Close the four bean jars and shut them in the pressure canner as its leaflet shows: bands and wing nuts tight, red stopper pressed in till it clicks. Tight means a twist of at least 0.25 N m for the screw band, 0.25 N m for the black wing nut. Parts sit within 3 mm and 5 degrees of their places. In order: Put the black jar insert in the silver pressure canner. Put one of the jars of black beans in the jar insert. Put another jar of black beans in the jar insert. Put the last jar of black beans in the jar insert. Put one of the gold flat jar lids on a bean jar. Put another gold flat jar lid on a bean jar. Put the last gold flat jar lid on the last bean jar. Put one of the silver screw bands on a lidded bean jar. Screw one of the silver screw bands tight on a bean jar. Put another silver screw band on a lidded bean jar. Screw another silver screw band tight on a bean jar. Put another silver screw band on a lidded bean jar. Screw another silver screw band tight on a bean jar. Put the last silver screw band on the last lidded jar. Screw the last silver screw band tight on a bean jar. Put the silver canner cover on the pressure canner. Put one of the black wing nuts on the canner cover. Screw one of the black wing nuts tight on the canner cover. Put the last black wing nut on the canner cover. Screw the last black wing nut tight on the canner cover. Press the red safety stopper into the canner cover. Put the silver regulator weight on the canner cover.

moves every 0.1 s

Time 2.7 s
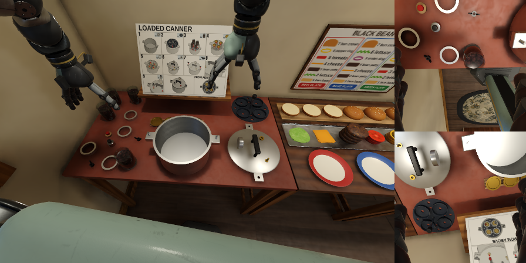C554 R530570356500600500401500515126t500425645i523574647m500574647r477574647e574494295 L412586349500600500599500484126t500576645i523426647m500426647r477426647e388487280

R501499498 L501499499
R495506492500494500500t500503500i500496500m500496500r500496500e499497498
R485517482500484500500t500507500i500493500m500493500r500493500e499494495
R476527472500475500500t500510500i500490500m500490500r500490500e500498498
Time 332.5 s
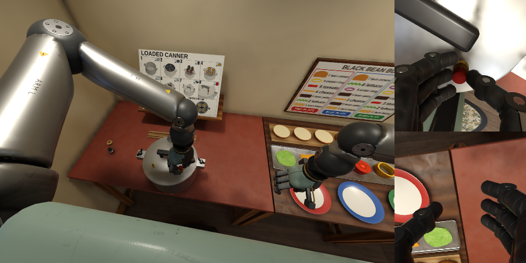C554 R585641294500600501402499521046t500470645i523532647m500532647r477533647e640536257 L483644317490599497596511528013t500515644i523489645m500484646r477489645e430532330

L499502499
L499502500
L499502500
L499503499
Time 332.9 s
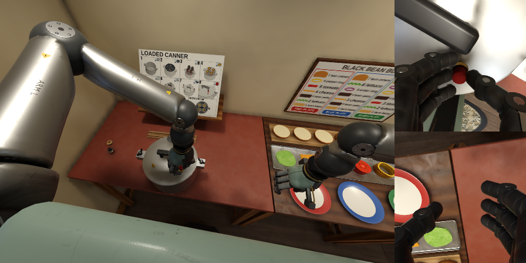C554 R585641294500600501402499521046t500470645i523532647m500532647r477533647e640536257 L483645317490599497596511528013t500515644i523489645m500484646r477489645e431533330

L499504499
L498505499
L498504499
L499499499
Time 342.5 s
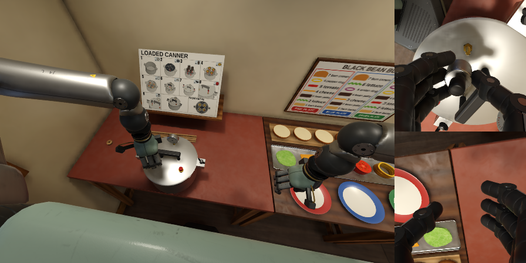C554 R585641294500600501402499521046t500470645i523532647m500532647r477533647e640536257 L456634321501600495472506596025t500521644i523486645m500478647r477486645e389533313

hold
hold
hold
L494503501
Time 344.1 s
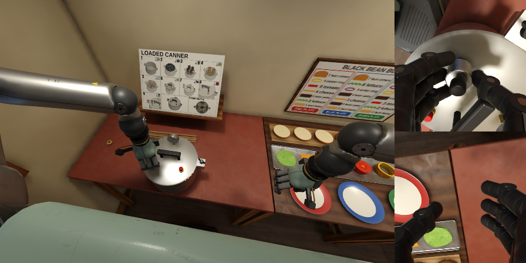C554 R585641294500600501402499521046t500470645i523532647m500532647r477533647e640536257 L452641322501600494472506596026t500521645i523486645m500478647r477486645e387538312

L499504499
L499504498i500499500m500509497
L500505498r500499500
L500505499t500495499m500508498
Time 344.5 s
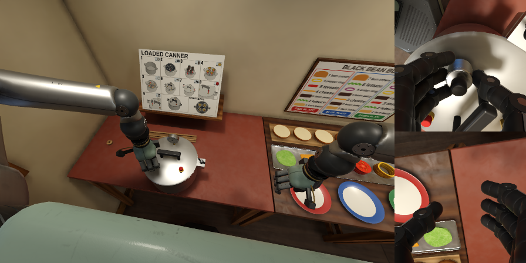C554 R585641294500600501402499521046t500470645i523532647m500532647r477533647e640536257 L452644322501600494472506596026t500522645i523485645m500479647r477485645e387539312

L500505499
L500504499
L500504499
L500498499t500496499m500507498
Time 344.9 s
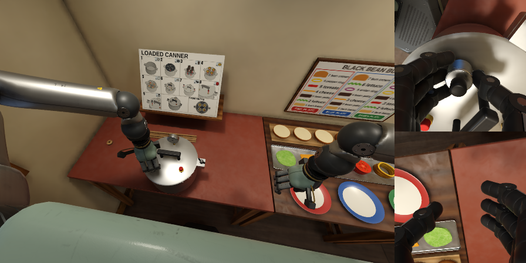C554 R585641294500600501402499521046t500470645i523532647m500532647r477533647e640536257 L452645322502600495472506596026t500522645i523485645m500478647r477485645e387540312

hold
Lm500508498
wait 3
L499500499t500497499m500504499
Lt500499500m500501500
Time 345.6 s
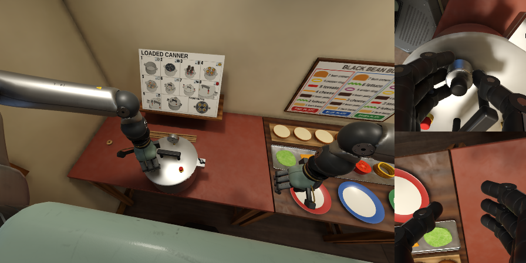C554 R585641294500600501402499521046t500470645i523532647m500532647r477533647e640536257 L452645322501600495472506596026t500522645i523485645m500478647r477485645e387540312

L500500499t500501500m500499500
Li500499500r500499500
Lt500501500i500498500m500499500r500498500
Lt500502500i500497500m500499500r500497500
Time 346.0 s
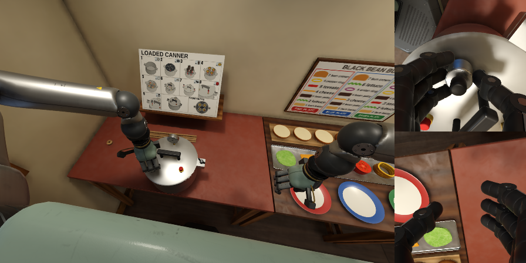C554 R585641294500600501402499521046t500470645i523532647m500532647r477533647e640536257 L452645322501600495472506596029t500523646i523484645m500477647r477484645e387540312

Lt500505499i500495500m500495499r500495500
Lt500507500i500490501m500493500r500490501
Lt500506499i500491501m500495499r500491501
L499494498t500500499i500496501m500501500r500496501
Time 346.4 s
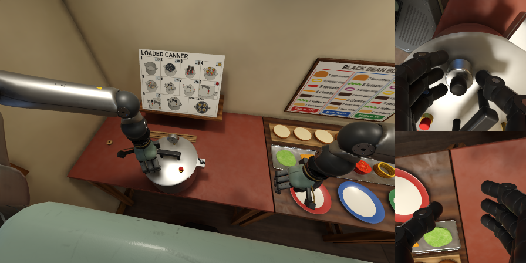C554 R585641294500600501402499521046t500470645i523532647m500532647r477533647e640536257 L452645322501600495472506596039t500528645i523476646m500471647r477476646e387540312

L500479498501500500500t500502500i500496501m500500499r500496501
L502463495t500504500i500494500m500496500r500494500
L504452489502500501500t500508500i500490500m500492500r500490500e498471494
L506450484503500501500t500510500i500489500m500490500r500489500e503462494
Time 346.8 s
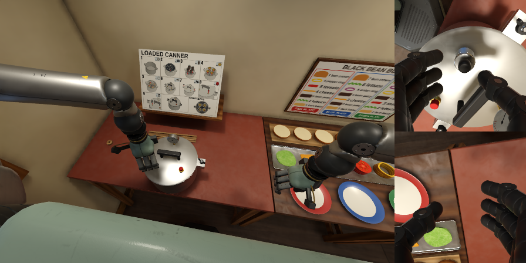C554 R585640294500600501402500521046t500470645i523532647m500532647r477533647e640536257 L453631320501600497472504596045t500531645i523470647m500469647r477470647e386532309

L506457484503500501500e504466494
L505471488502500501500e506473496
L502486494501500501500e505486499
hold
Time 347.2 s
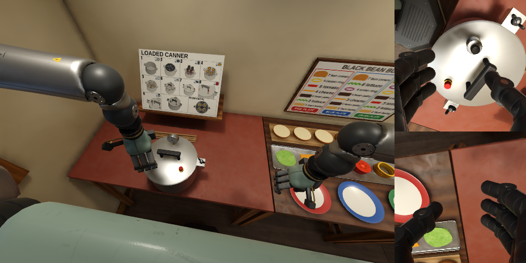C554 R585641294500600501402499521046t500470645i523532647m500532647r477533647e640536257 L455617315500600501472499596059t500539645i523463647m500462646r477463647e387520308

hold
hold
hold
hold
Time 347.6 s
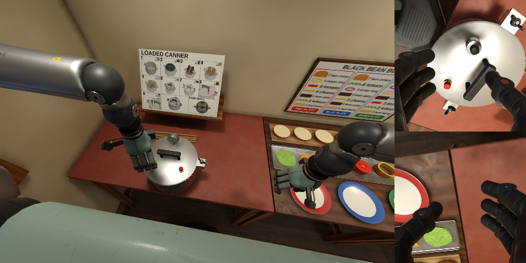C554 R585640294500600501402499521046t500470645i523532647m500532647r477533647e640536257 L455617315500600500472500596059t500539645i523462647m500462646r477462647e387520307

L500499498
L500500498
hold
hold
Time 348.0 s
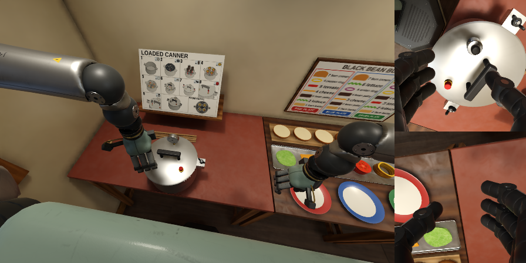C554 R585640294500600501402499521046t500470645i523532647m500532647r477533647e640536257 L455617315500600500472500596059t500539645i523462647m500462646r477462647e387521308

L500499499
hold
hold
hold
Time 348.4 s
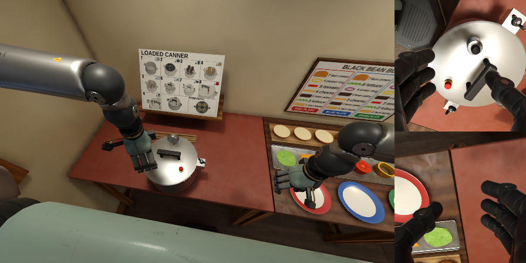C554 R585640294500600501402499521046t500470645i523532647m500532647r477533647e640536257 L455617315500600500472500596059t500539645i523462647m500462646r477462647e387521308

hold
hold
hold
hold
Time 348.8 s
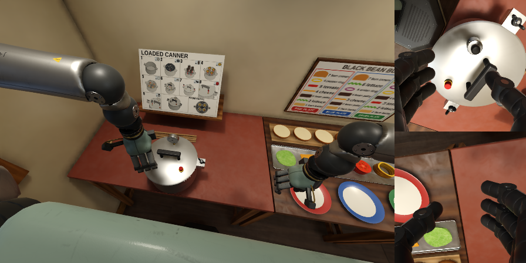C554 R585640294500600501402499521046t500470645i523532647m500532647r477533647e640536257 L455617315500600500472500596059t500539645i523462647m500462646r477462647e387521308

done
